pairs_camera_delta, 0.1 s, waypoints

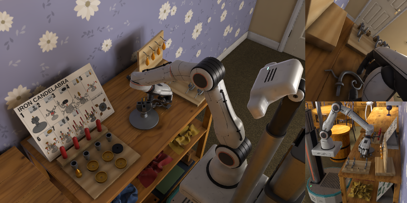R 36 17 1583, 4 73 68, 76 -46 45, 28, tips 23 32 155, 23 100 157, 9 62 106, -14 57 94, -30 55 85. Base. Camera 1154, 1 -69 -72

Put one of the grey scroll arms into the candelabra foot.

position x=+2 y=-2 z=+1 rotation rx=-0.9 ry=-1.8 rz=+0.9 grip=-1 thumb thumb_x=+0 thumb_y=+0 thumb_z=+0 index index_x=+0 index_y=+0 index_z=+0 middle middle_x=-1 middle_y=+0 middle_z=+0 ring ring_x=+0 ring_y=+0 ring_z=+0 little little_x=+1 little_y=+0 little_z=-1 | base forward=+0 left=+0 turn_left=+0.0
